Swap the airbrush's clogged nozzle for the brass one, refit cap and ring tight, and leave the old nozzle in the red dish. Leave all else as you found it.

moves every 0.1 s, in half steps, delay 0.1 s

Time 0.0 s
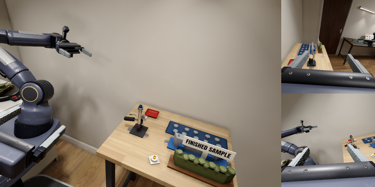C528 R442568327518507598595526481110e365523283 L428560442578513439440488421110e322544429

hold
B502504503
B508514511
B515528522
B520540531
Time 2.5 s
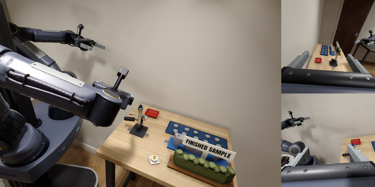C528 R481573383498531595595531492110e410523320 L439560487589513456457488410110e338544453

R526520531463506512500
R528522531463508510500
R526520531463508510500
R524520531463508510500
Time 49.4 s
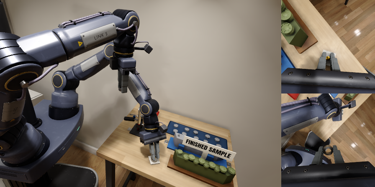C528 R487571379500600500542500409027e434532324 L528649367520589458410500457011e471552438

L498488502
L498482500
L498478500
L498464502
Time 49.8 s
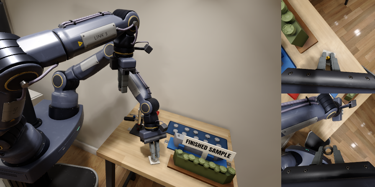C528 R487571379500600500542500409027e434532324 L528647367520589458409500458011e470551439

L498446504
L493424512500498500500
L489408521500496500500
L482410537500494500500
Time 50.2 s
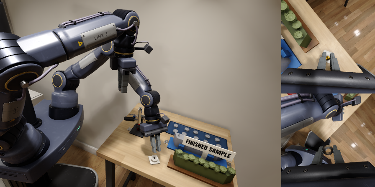C528 R487571379500600500542500409027e434532324 L527635368520588458410500457011e466545441

L475414553500492500500
L470428569500490500500e447452557
L466436578500488500500e443456561
L464446582500486500500e439460559
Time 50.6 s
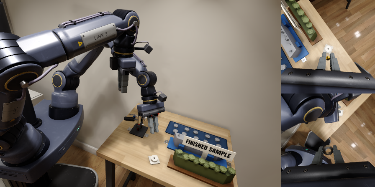C528 R487571379500600500542500409027e434532324 L522617379523588459413500452011e455534450

L462450584500486500500
L462454584500486502500
L464458584500486502500
L466474578500488500500
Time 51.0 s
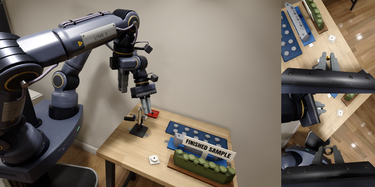C528 R487571379500600500542500409027e434532324 L515606397527588461418500442011e440525463

L471496567502490500500
L482516541502494500500
L493526514
L496520502
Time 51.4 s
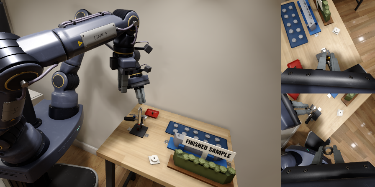C528 R487571379500600500542500409027e434532324 L509604411530588464423500436011e429522469

L498506500
hold
hold
L498500498
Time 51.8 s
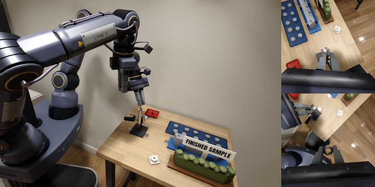C528 R487571379500600500542500409027e434532324 L509607412530588464423500436011e430523469

L498504498
L498508500
L498508500500500502500
L498508500
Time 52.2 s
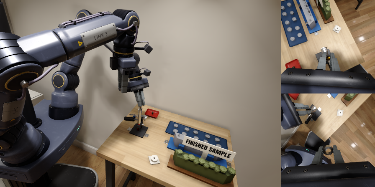C528 R487571379500600500542500409027e434532324 L509609412530588464423500436011e430523469

L498508500
L498508500
L498508500
L498506500
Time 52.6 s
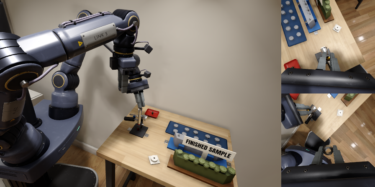C528 R487571379500600500542500409027e434532324 L509611411529589464423499437011e432523469

L498502500
hold
hold
L498500500500500500516
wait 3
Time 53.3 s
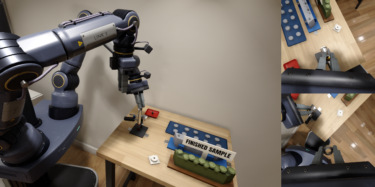C528 R487571379500600500542500409027e434532324 L509611411529589464423499436011e432523469

hold
hold
L498488500
L498472500
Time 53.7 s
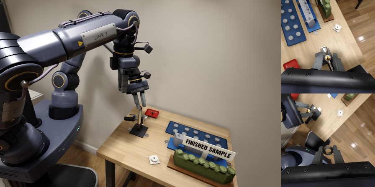C528 R487571379500600500542500409027e434532324 L509611412529589464423499436027e432523469

L496458508500498498506
L493450526498494496500
L487468549496488496500
L482508569494482494500
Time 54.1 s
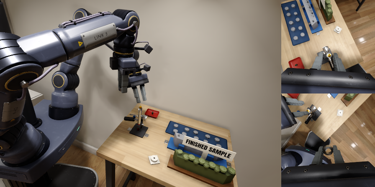C528 R487571379500600500542500409027e434532324 L508603415532588464425500434033e427522471

L484540579494478492500
L484556581492478492500
L484564573494482494500
L485572563496484494500
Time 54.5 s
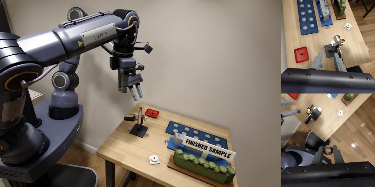C528 R487571379500600500542500409027e434532324 L505612432542584465436500423033e418521475

L487582551496486496500
L492588538496490496500
L493590526498494498500
L493588516
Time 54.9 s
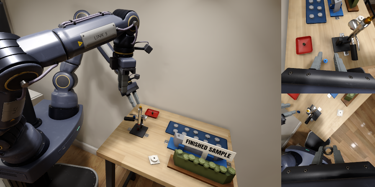C528 R487571379500600500542500409027e434532324 L503630442547582467443500418033e424524479

L496572506
L498552500
L498528498
L498510500
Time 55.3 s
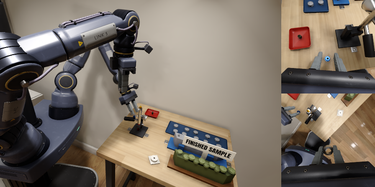C528 R487571379500600500542500409027e434532324 L503645444547582467444500417033e435532487

hold
hold
hold
L498510498500498498494
L498522498
